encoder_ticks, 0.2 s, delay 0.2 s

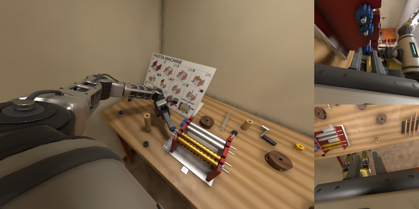R joints 143 46 -104 97 -51 109 -126, 360 -214 1266, 0 0 -100, 0 -100 0, 31. L joints 62 52 -90 73 -23 93 -42, 360 186 934, -51 -84 -17, -31 0 95, 23. Torso joints 442. Base. Head 40 42. Camera 104 55 1322, 57 47 -67, 64 -77 0
3671,2569,860,3156,1471,3287,611,31,2748,2642,1026,2882,1783,3101,1565,23,442,0,0,2048,2501,2526

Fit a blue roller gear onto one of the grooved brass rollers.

3671,2571,859,3157,1471,3287,610,31,2750,2644,1028,2892,1788,3093,1571,0,442,0,0,2048,2500,2526
